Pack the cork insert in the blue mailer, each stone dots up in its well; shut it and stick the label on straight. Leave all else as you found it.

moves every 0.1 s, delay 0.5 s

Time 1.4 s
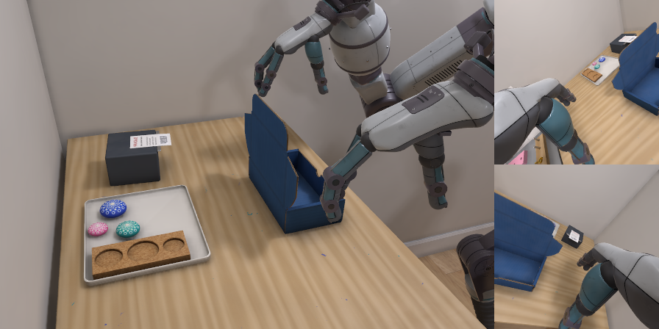C530 R528583490500600500400500494119t521486652i530630654m506630655e602614551 L546578367501600500600499506119t522514652i530370654m506370654e646583305

hold
R500497500 L500497500
R500492500e500491502 L500492500e500492499
R500484500e501484501 L500484500e501484499
R500477500500500501500e502479498 L500477500500500501500e502477499
R500472500e500477496 L500473500e500475500
R500471500e499475496 L500471500e499474500
R500473500e500475497 L500473500e500474500
R500476500500500500500e503476498 L500476500500500500500e502476501
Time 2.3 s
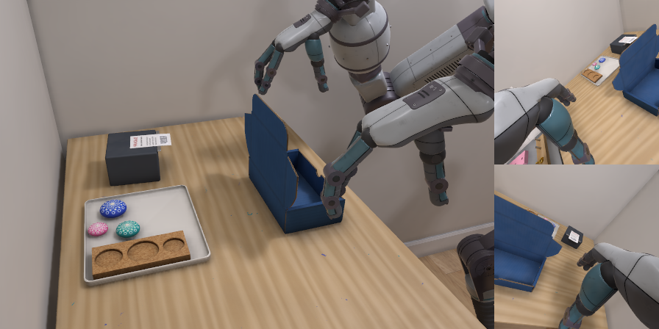C530 R528580490500600500400500494119t521486652i530630654m506630655e602611551 L546574367500600500600500506119t522514652i530370654m506370654e646580305

R500476500500500501500e505476499 L500477500500500501500e503476501
R500477500e505476500 L500477500e504475501
R500478500e506476500 L500477500e503475501
R500478500e507475500 L500478500e504475502
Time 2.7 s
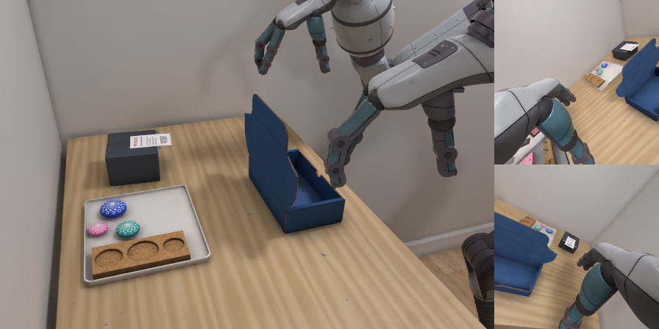C530 R528568490499600500400499494119t521486652i530630654m506630655e602601550 L546563367500600500600500506119t522514652i530370654m506370654e646569305

R500478500e508475499 L500478500e505475502
R500478500e509475499 L501478500e506475502
R500480500e510475500 L501480500e506476503
R501482500e512476500 L500482500e506477504
